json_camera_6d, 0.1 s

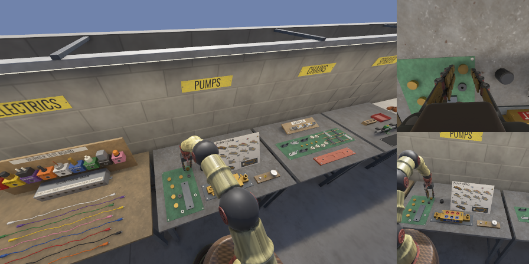R -94 301 1141, 0 72 69, 96 -20 21, 44. Base. Camera 1057, 0 -72 -69
{"arm": {"position": [-0.094, 0.301, 1.141], "rotation": [-0.292, -0.663, 0.690, 0.957, -0.201, 0.211], "gripper": 0.044}, "base": [0.000, 0.000, 0.000]}

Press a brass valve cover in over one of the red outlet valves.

{"arm": {"position": [-0.094, 0.310, 1.151], "rotation": [-0.291, -0.663, 0.689, 0.957, -0.200, 0.211], "gripper": 0.044}, "base": [0.000, 0.000, 0.000]}
